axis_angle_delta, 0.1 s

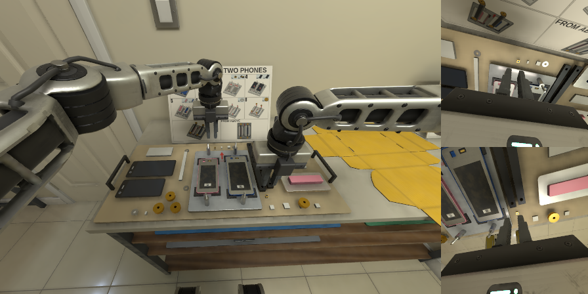R 355 -140 903, 1 0 -100, 1 -100 0, 15. L 558 15 907, -1 0 -100, 1 -100 0, 14. Base. Camera 124 -3 1230, 75 -2 -66, -3 -100 0

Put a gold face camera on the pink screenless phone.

right position: -0.7 -0.3 -2.5; rotation: -0.16 0.98 -0.06 0.4
left position: 0.6 -0.8 -2.8; rotation: -0.08 -1.00 0.01 0.6
base: 0.0 0.0 0.0
